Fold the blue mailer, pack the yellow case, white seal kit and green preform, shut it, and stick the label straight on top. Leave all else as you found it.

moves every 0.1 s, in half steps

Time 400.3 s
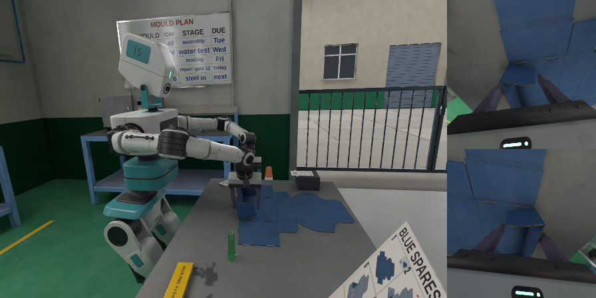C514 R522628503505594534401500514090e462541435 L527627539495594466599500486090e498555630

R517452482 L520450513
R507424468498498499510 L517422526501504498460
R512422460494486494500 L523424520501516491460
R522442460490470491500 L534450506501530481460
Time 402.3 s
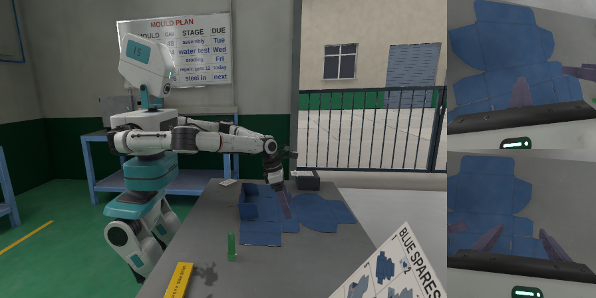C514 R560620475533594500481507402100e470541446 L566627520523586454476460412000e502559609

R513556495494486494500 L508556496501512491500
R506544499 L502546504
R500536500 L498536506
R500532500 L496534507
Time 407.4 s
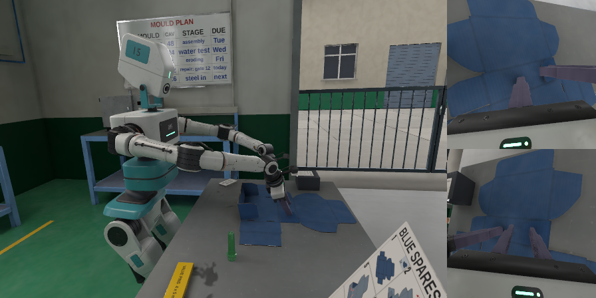C514 R567631502540585534487542410044e472556451 L566634522525585453472460413000e501564610

L499452562513494502540
L512464564521492502540
L521480565526490501540
L526486566529488500540
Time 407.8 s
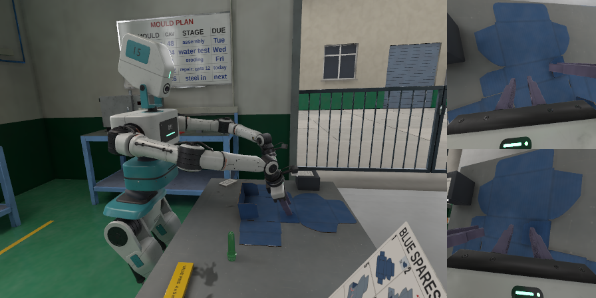C514 R567631502540585534487542410045e472556452 L567626536527590467477473407040e502556616

L528490562527490499540
L527492559524490500539
L522502549522492500500
L517514536517494500500
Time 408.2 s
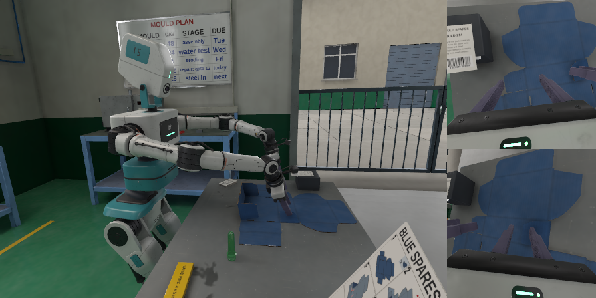C514 R567631502540585533487541410045e472556452 L572624549530594486484490402100e503551614

L511522519510496499500
L504528508
L501532503
L502528501
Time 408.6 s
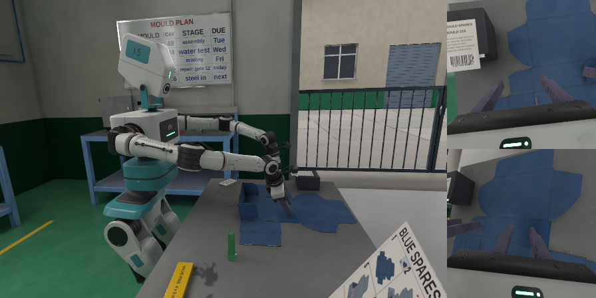C514 R567631502540585534487541410045e472556452 L573629552530595490485495401100e503553612

L503518499
hold
hold
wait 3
L504504498
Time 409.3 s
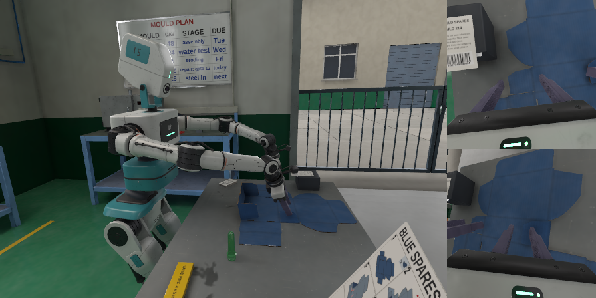C514 R567631502540585534487541410045e472556452 L574631552530595490485495401100e503554612

hold
hold
hold
L502518497502500501500
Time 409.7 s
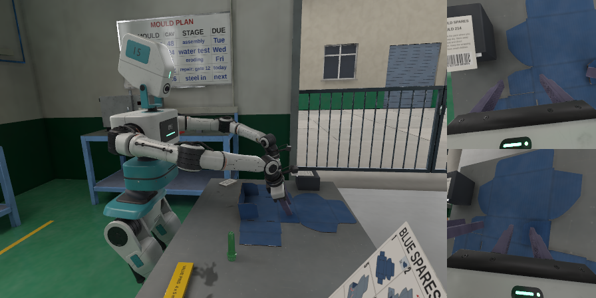C514 R567631502540585534487541410045e472556452 L574631552530595490485495401100e503554611

L502530494504500501500
L501526491
L502514489
R502516504 L500506483
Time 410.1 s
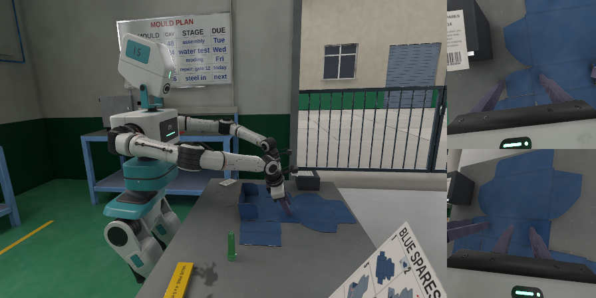C514 R567631502540585533487541410045e472556452 L574636550530595492485496401100e503556608

R501518506 L498504477
R503518507 L497502479
R502518508 L497502476
L497500479
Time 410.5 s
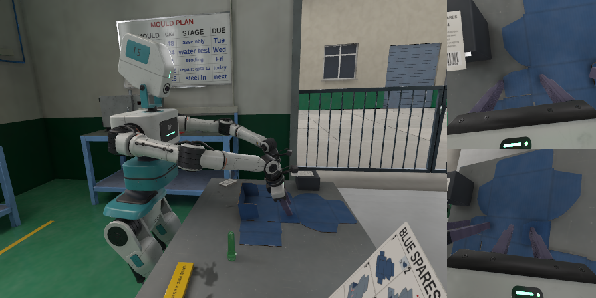C514 R567631502540586532486541410046e473556452 L574636549530595494486498401101e503556605

L497498479
L497496479
L497492479
L496488481493502500500
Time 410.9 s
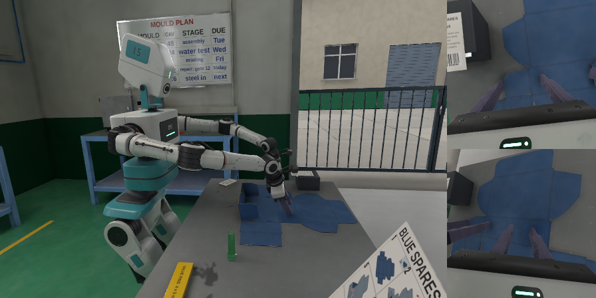C514 R567631502540586532486540410045e473556452 L574635548530595495486499401102e503556605

L497486479490502501500
L497486479489502502500
L496484478489502502500
L494480477486500503500
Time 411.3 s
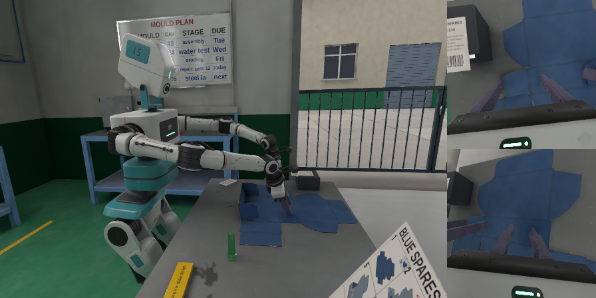C514 R567631502540586532486540410045e473556452 L574631548531595492486496401102e503554607

L495478475482500505500
L495474475475502505500
L495468472468502505500
R499516509 L495466472465502505500
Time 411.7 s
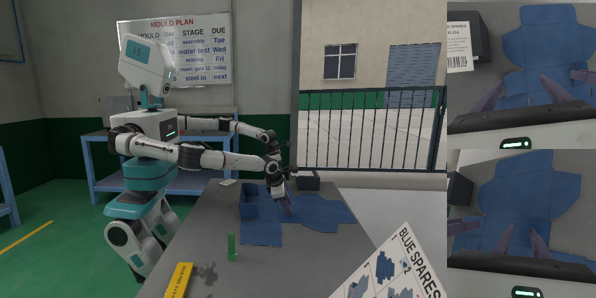C514 R567631502540586532486540410045e473556452 L574625547529593479487482403101e502553614

R498516506 L494468469462502506500
R499516504 L494478459464502507500
R498516503504498501500 L491490448467502506479
R498518503 L490506443472502505500
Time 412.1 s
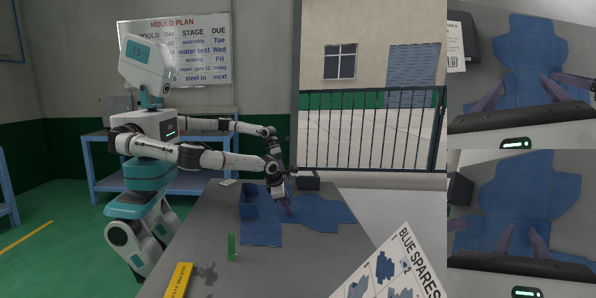C514 R567631501540585533487541410045e472556452 L572619540525587458487460409100e501556620

L497510462483500503460
L496514466
L497520462500500500460
L497526462503500499466
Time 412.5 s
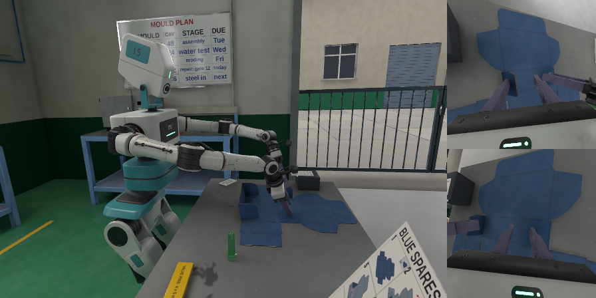C514 R567631501540585533487541410045e472556451 L571622532524585453487455412060e502559616

L497530464503500499500
L496536471503500499500
L497540476506500499500
L498540484
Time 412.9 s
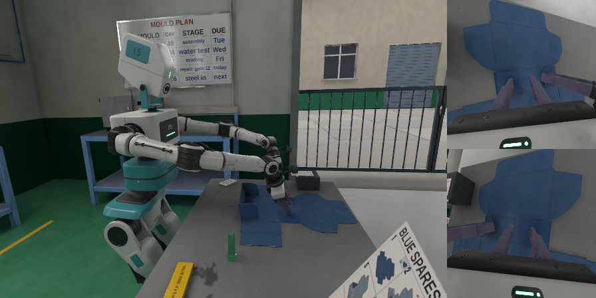C514 R567631501540585533487541410045e472556451 L570628525525586456487458410045e502561609

L501532488500500500460
L492492480496500502460
L478458461493504503476
L459462453492508504500
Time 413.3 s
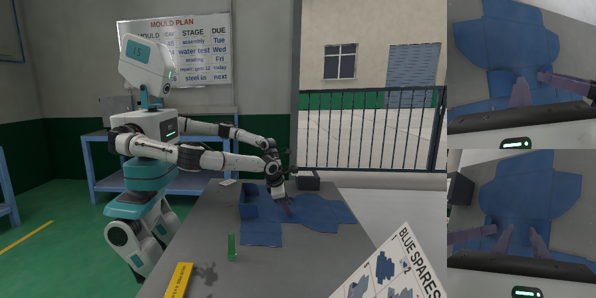C514 R567631501540585533487541410045e472556451 L567627520523585454486456411000e502561607

L442490454491512506500e501494506
L435506454493514507500e498506503
L435508454493514507500e497510501
L434514455493512507500
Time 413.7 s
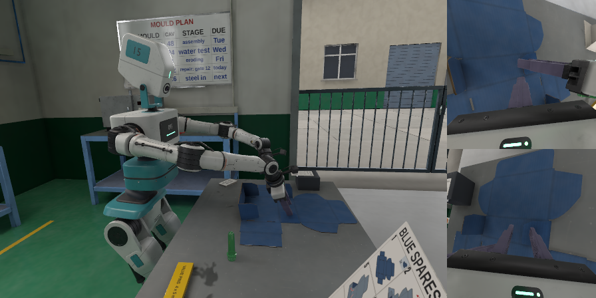C514 R567631501540585534487541410045e472556452 L554626510515584447480450416000e502561607

L442518461493512507500
L467528478
L489538495
L498538503
